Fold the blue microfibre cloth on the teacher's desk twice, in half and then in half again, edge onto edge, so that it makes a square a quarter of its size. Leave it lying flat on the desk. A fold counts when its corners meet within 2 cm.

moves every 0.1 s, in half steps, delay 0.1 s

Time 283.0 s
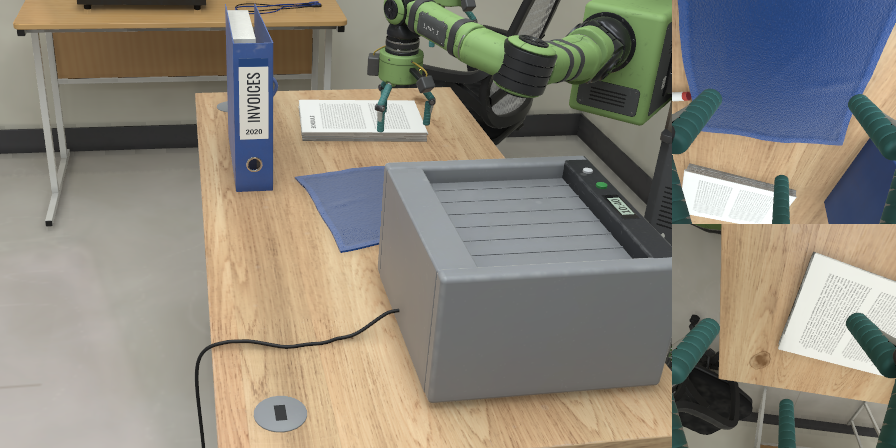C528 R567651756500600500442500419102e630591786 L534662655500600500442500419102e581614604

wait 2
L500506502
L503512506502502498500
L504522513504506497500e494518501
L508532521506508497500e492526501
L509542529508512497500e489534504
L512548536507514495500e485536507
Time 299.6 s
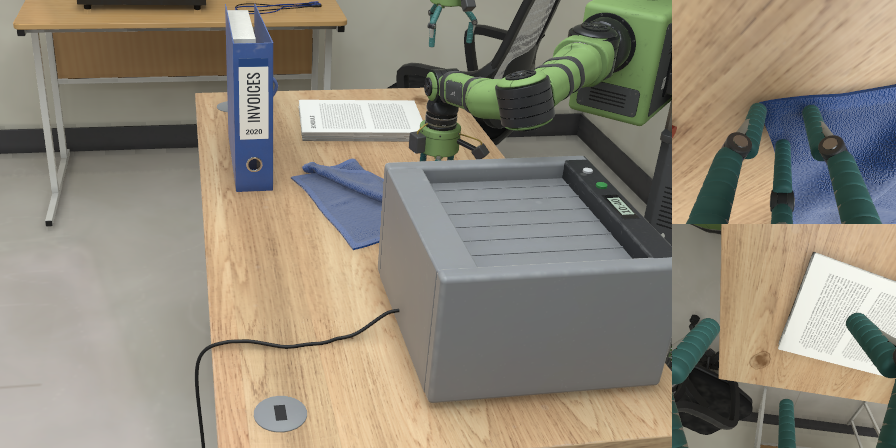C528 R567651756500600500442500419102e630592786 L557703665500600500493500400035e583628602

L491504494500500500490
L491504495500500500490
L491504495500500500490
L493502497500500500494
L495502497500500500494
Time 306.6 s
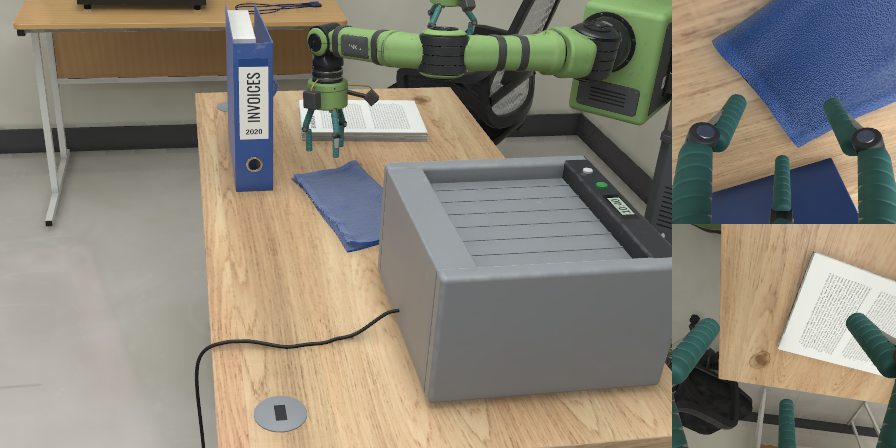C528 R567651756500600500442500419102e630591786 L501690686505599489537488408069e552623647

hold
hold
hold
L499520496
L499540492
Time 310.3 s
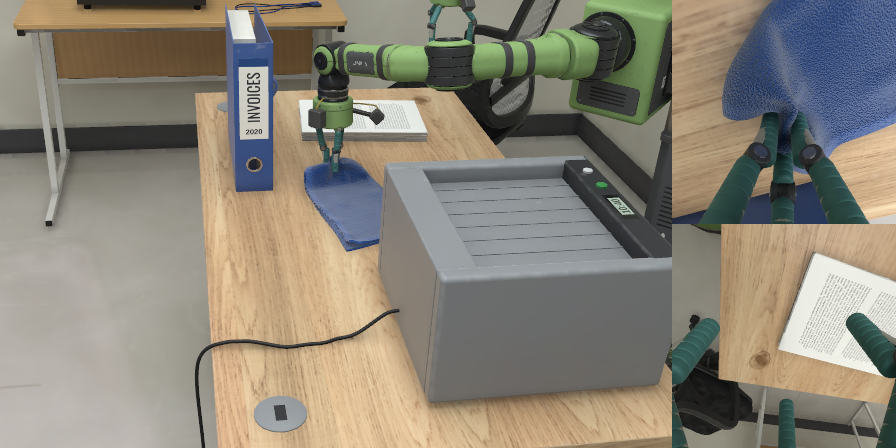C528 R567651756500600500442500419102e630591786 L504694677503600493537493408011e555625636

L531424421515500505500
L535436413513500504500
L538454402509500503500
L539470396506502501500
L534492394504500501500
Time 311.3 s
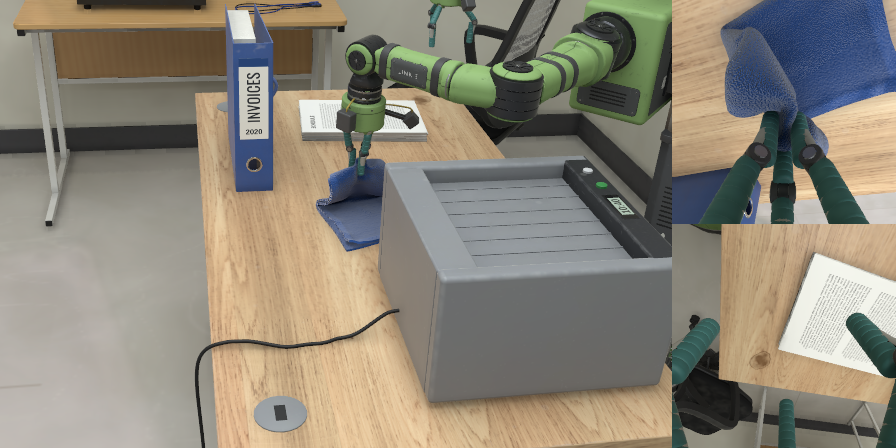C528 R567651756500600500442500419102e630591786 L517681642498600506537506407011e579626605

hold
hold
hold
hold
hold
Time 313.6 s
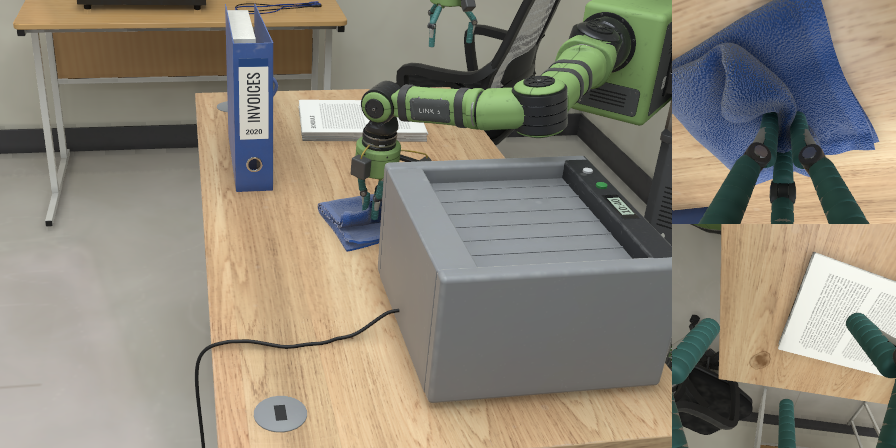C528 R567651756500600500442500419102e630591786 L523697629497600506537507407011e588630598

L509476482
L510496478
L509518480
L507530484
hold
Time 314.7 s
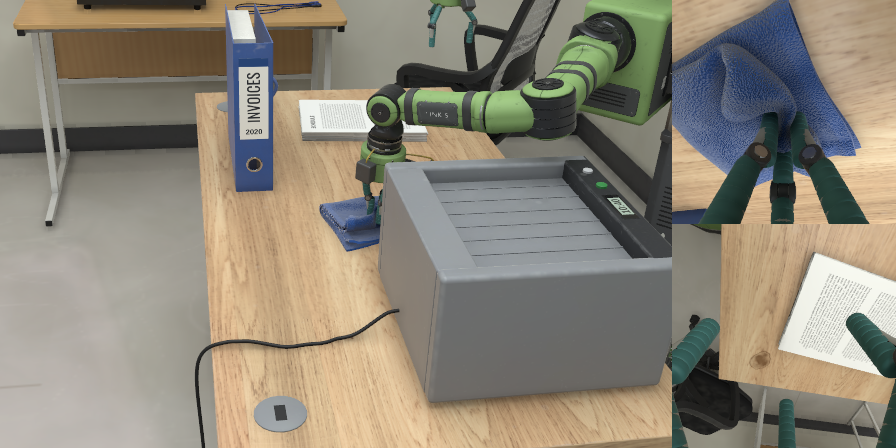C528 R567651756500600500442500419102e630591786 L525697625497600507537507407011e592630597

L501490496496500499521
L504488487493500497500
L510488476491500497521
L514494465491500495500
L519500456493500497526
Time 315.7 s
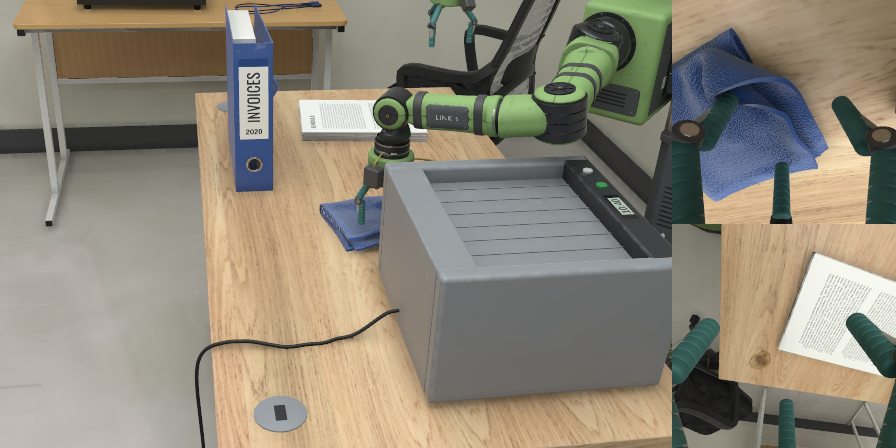C528 R567651756500600500442500419102e630591786 L530696614500600500537500407082e597631595

L512454474
L502426498
L495410519
L497408543
L503418562e481498507
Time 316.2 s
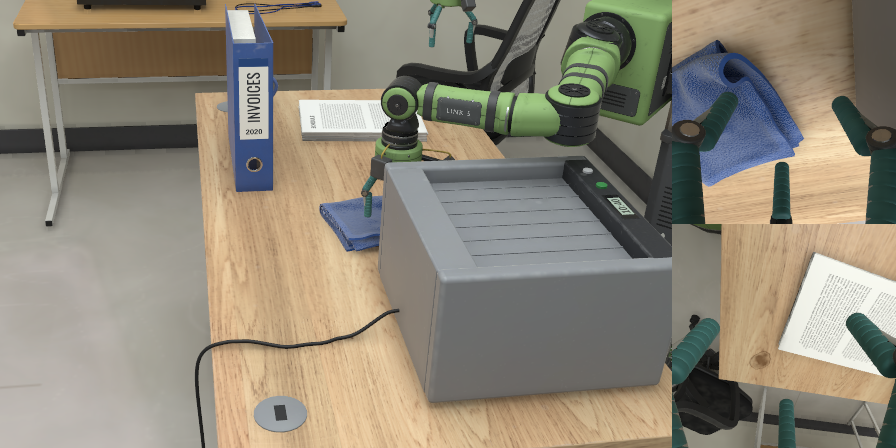C528 R567651756500600500442500419102e630591786 L532687609500600500537500407082e600630593

L517440584
L528460603500500500503
L538478615
L542484621
L544488622
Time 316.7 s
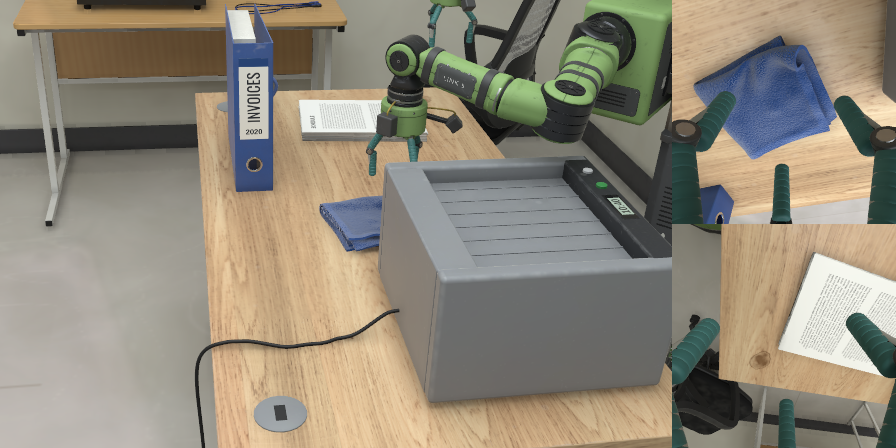C528 R567651756500600500442500419102e630591786 L535675626500600500537500407085e596630595

L544488622
L544488622
L544488622500500500503
L544488622502500500503
L541488617502500500503
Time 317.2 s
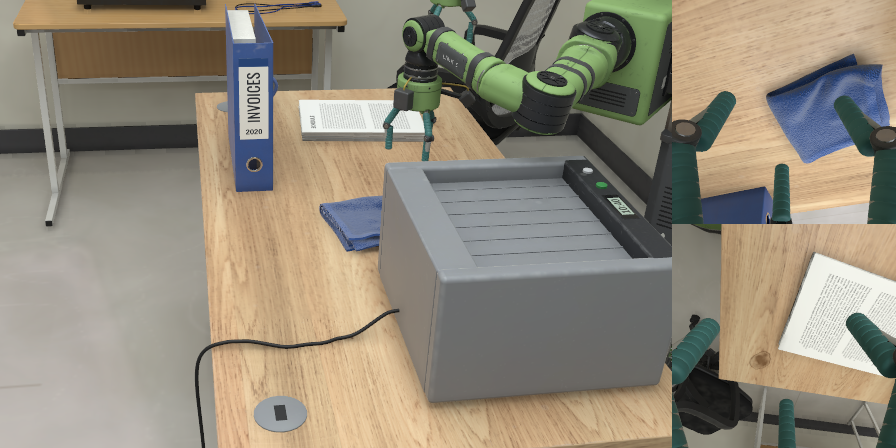C528 R567651756500600500442500419102e630591786 L544672651500600500537500407085e588627598

L531492584
hold
L507498515
hold
hold
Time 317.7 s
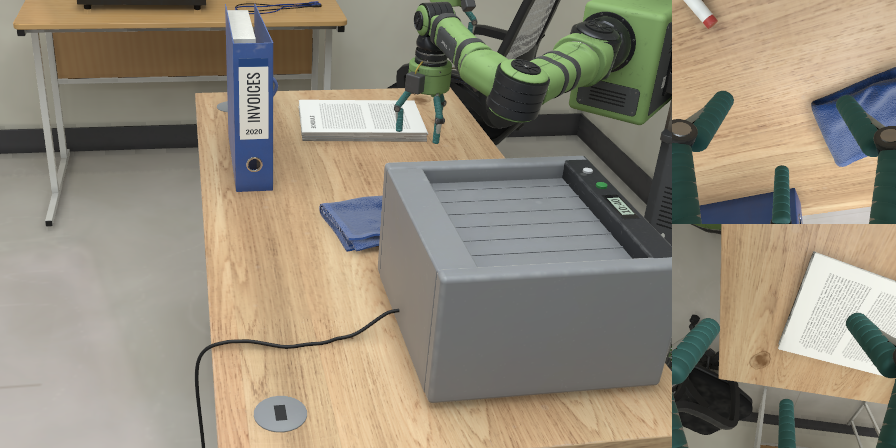C528 R567651756500600500442500419102e630591786 L549671666500600500538500407088e580625604

hold
hold
hold
hold
L489508470500482500493
L475514437500462500486e538514475
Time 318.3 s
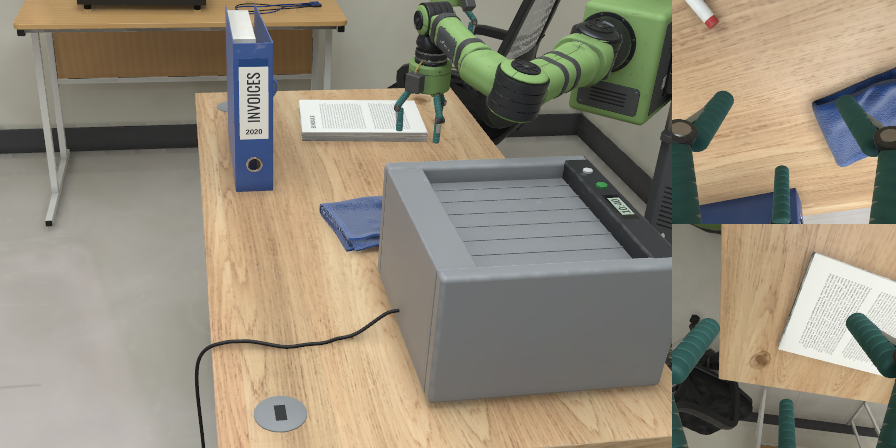C528 R567651756500600500442500419102e630591786 L549670666500600500537500407088e580625604

Re500504500 L463522405500442500500e555520464
L458524388500432500493e559522465
L455526380500426500500
L454528378500424500494
L452532378500426500500
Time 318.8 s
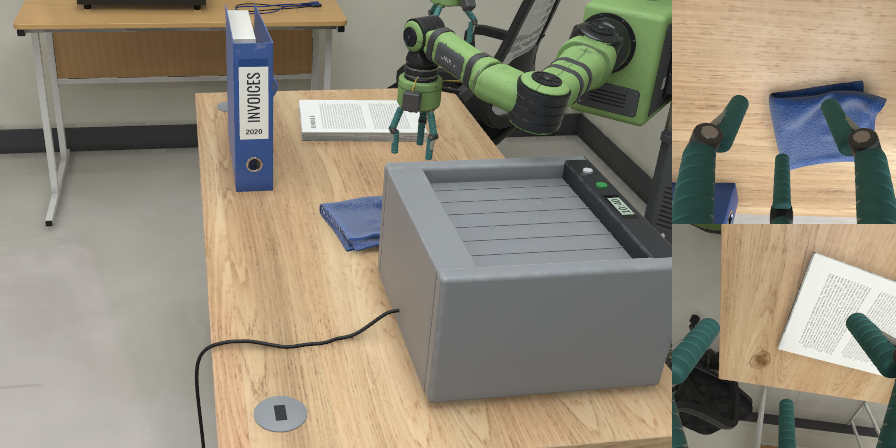C528 R567651756500600500442500419102e630592786 L543674650500600501568500426066e589628598

L454536378500430500496
L455544382502436500500e527510489
L458552388502442502496
L461554395502450502500
L466550409502458502500
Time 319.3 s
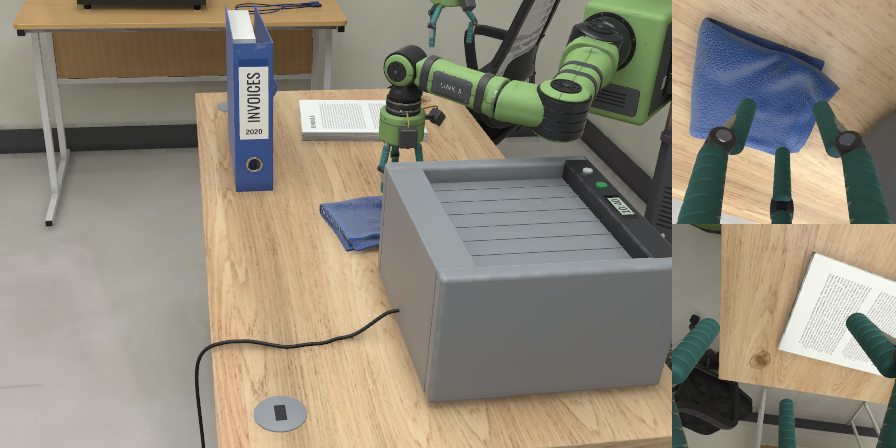C528 R567651756500600500442500419102e630592786 L533682626500600502594500467051e596630595

L477536437502472502500
L486518468500484502500
L496506490
hold
hold
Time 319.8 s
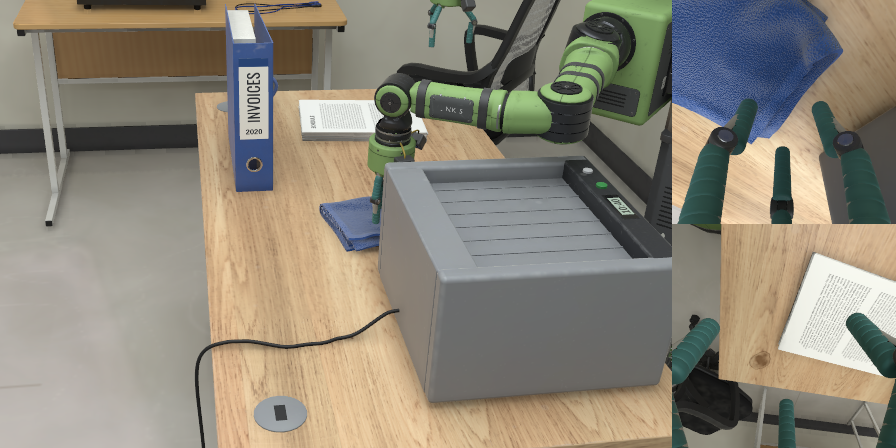C528 R567651756500600500442500419102e630592786 L529689613499600503599501486051e597630594

hold
L498520502
L497540507
L497556509
L497560507
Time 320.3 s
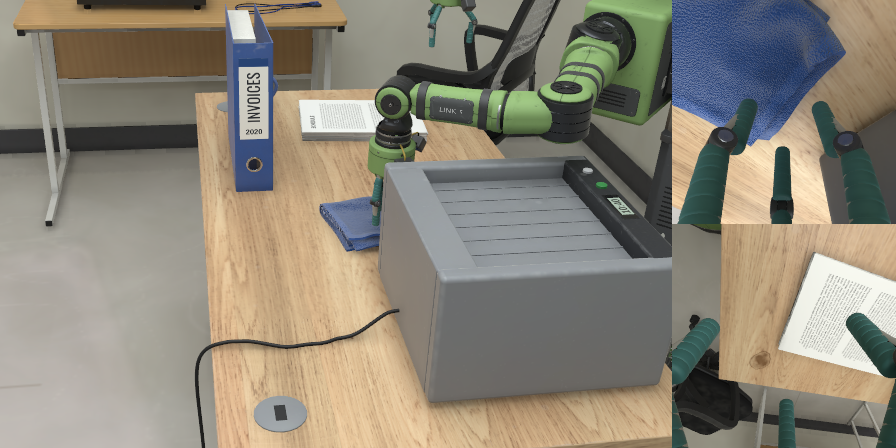C528 R567651756500600500442500419102e630592786 L529690613499600503599502486051e597630594

L497558505
L498550502
L497532507
L497514509500500500490
L496498513
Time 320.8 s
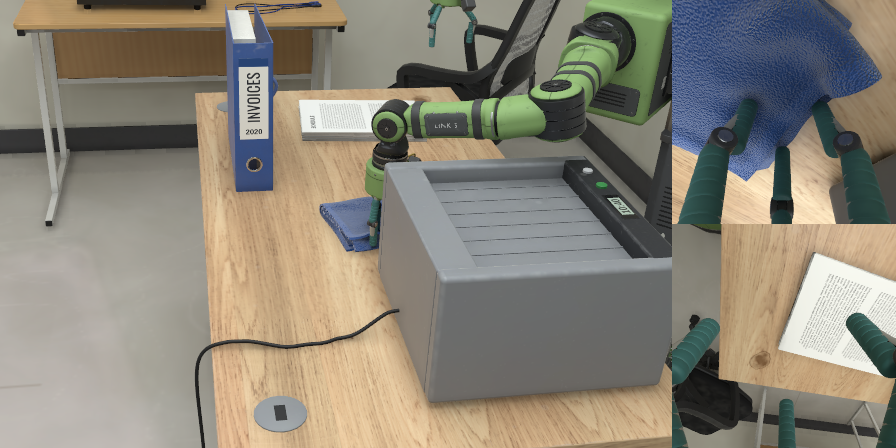C528 R567651756500600500442500419102e630592786 L528702615499600503599502486051e595630595

L494490513500500500490
L495488515500500500490
L493488516500500500490
L495492515500500500490
L493496516500502500490e489506506
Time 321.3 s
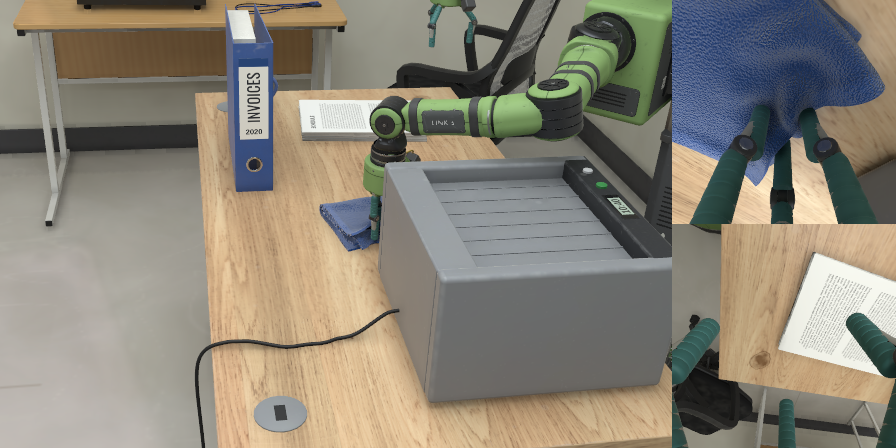C528 R567651756500600500442500419102e630592786 L527700617499600503599502486029e594629596

L495500515500500500490
L494502513500500500491
L497502509500500500494
L499502504500500500494
L498502502500500500495
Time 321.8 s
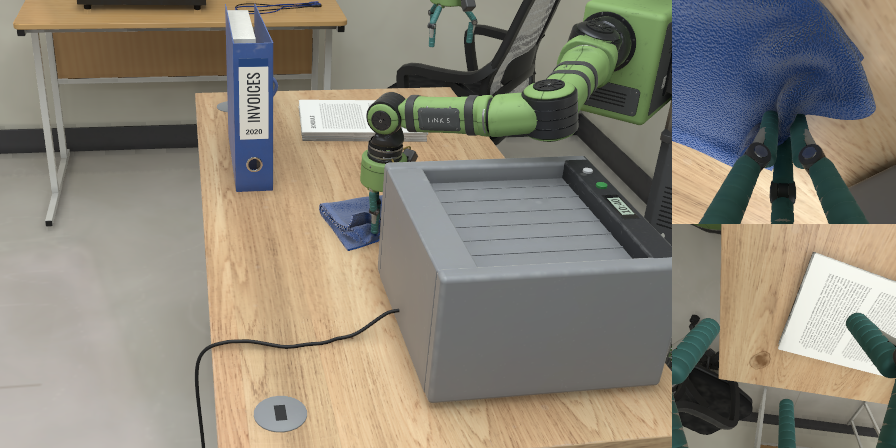C528 R567651756500600500442500419102e630591786 L526700620499600503599502486011e592630597

L498502502500500500495
L500502500500500500495
L500498500
L499482504498500498500
L497460509493500497500
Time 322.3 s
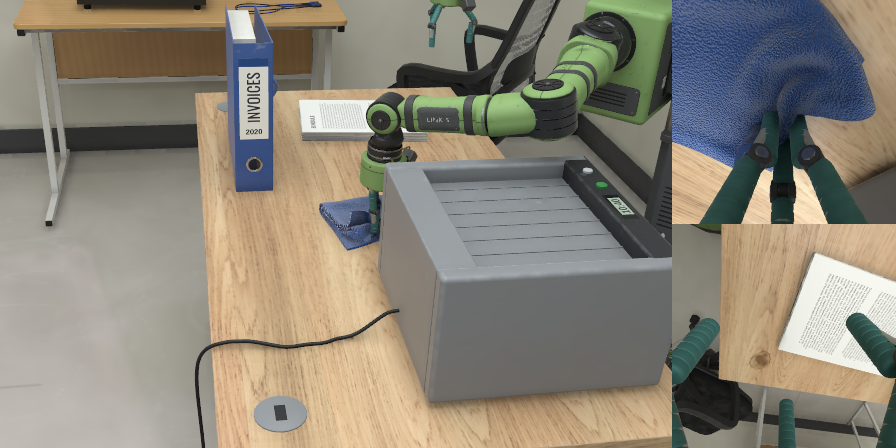C528 R567651756500600500442500419102e630591786 L526700620499600503599502486010e592630597

L493440517
L490432522
L491448520
L496470511
hold
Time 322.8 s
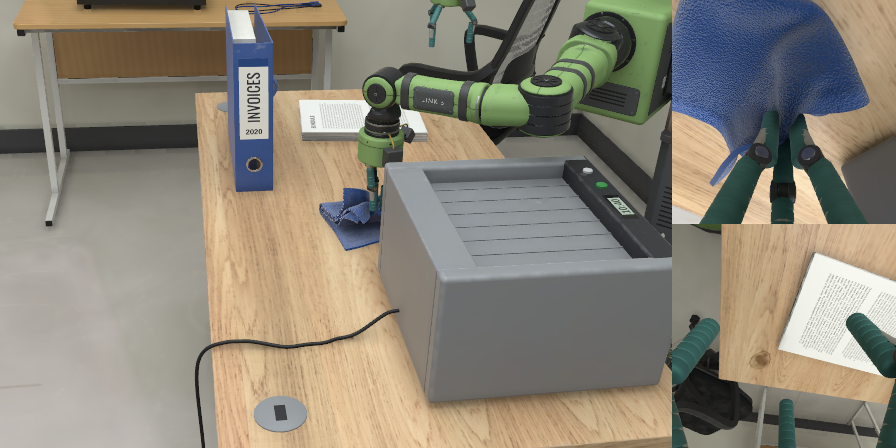C528 R567651756500600500442500419102e630591786 L525689624500600500599500486010e590629598

hold
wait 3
L503510493
L506520487
L507536483
L507548483
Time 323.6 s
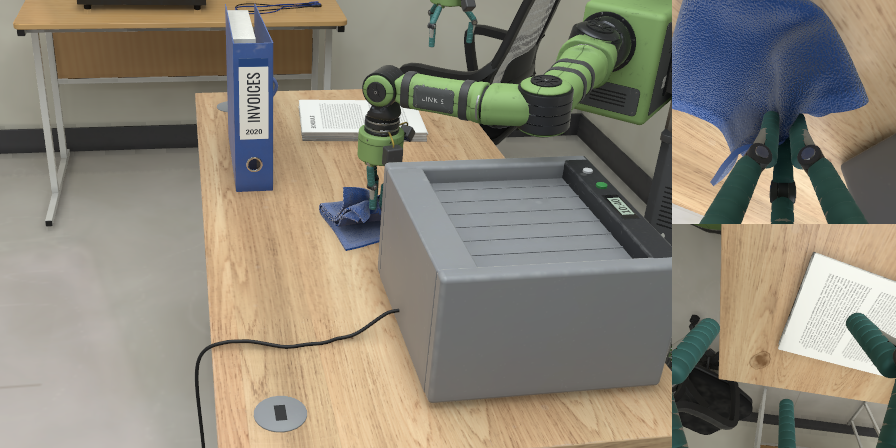C528 R567651756500600500442500419102e630591786 L525690623500600500599500486010e590629598

L505554485504500501500
L504552489507502503500
L504536489
L504520489504500501513
L506506487e510510496
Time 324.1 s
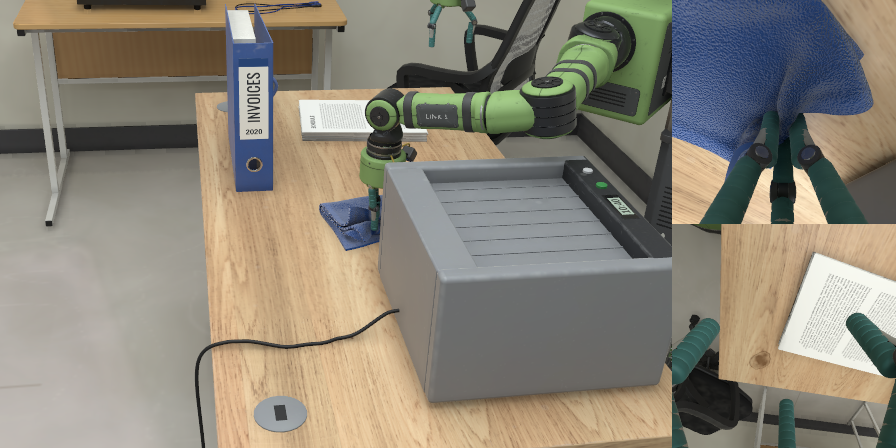C528 R567651756500600500442500419102e630591786 L526699620499600502599501486010e592629597

L507502484502500500525
L507502481
L508506478500500500518
L508506478
L509504480500500500512
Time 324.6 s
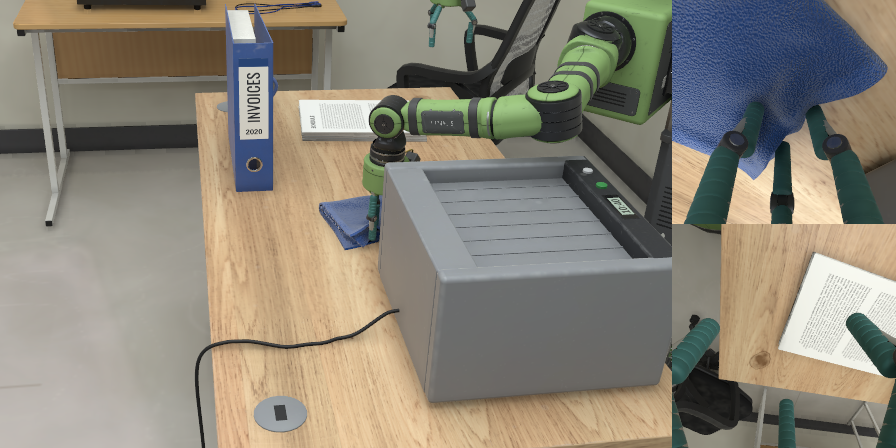C528 R567651756500600500442500419102e630591786 L527700617499600504599502486047e594631596

L507492484
L504476489
L501454496
L498440502
L499450504
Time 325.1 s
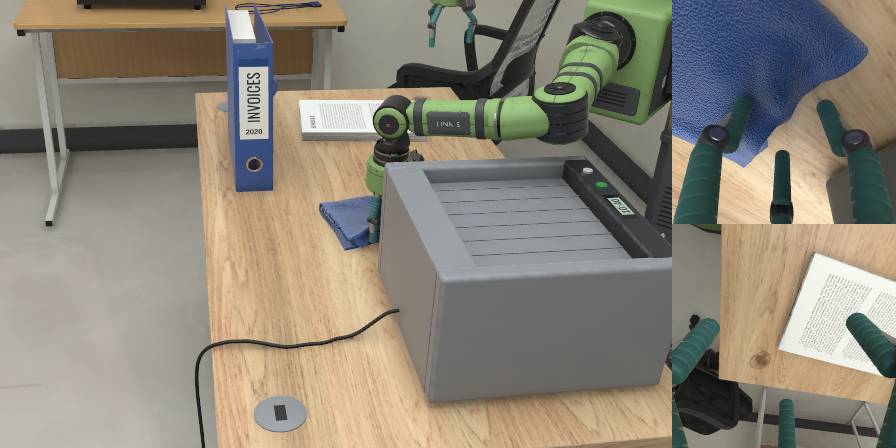C528 R567651756500600500442500419102e630591786 L529698614499600504599502486059e596631595

L499470504
hold
hold
hold
L510488510498534500496
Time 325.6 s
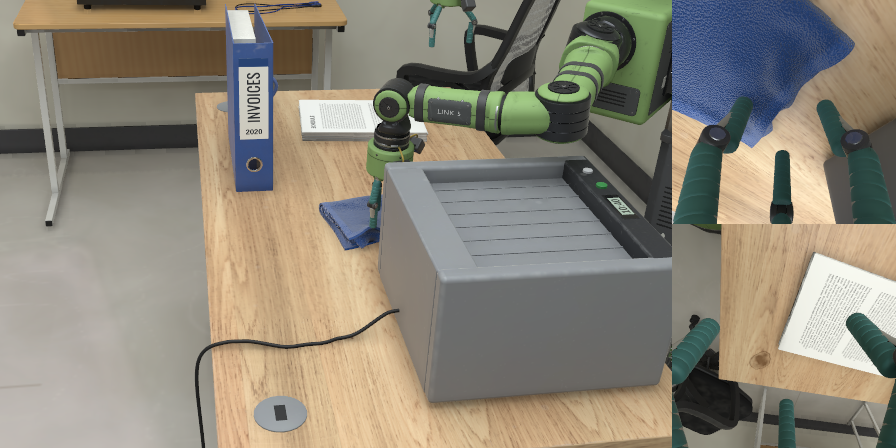C528 R567651756500600500442500419102e630591786 L528691614499600504599502486059e597630595

L518476521496570501491
L528468530494600501500e510504496
L530468531494608501497
L531478529496610499500
L533488527496612499497
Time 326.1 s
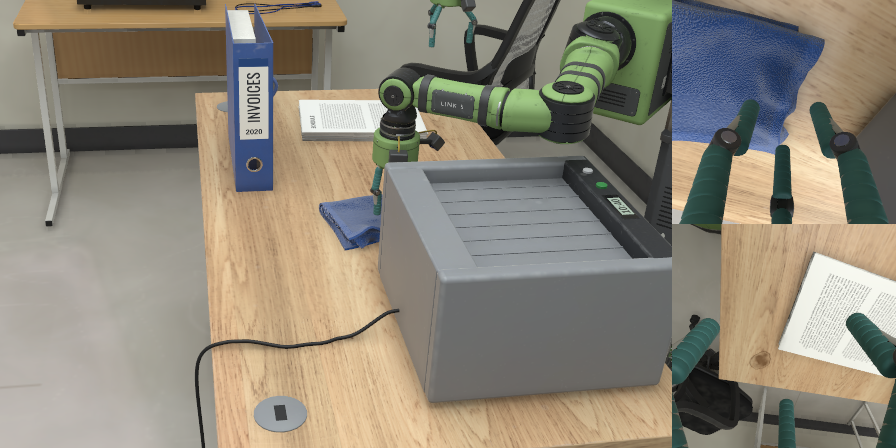C528 R567651756500600500442500419102e630592786 L532687618499600501583501445047e598630594

L537502524498612498500
L538512522500612500500e525504492
L536520520500604500500e525506492
L534526518500596500497e519508495
L525536514500572500500
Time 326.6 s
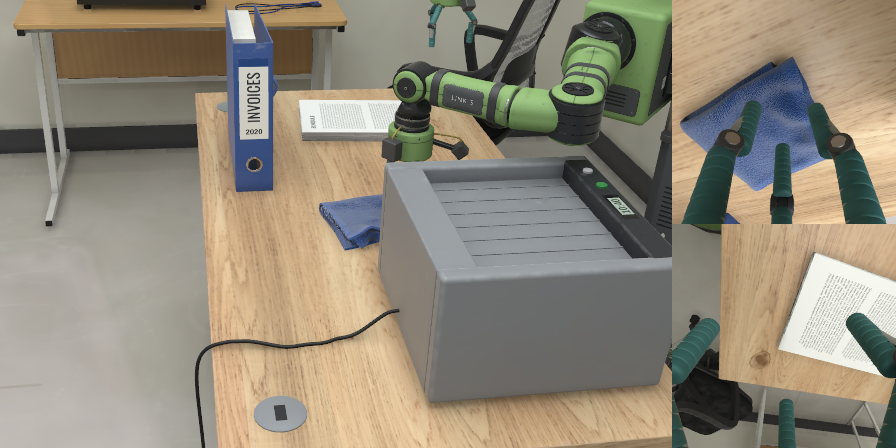C528 R567651756500600500442500419102e630592786 L538687623500600500528500404044e602630593

L518546509500550500500
L511552504
L506552501
L500536500
L496520499500500500490
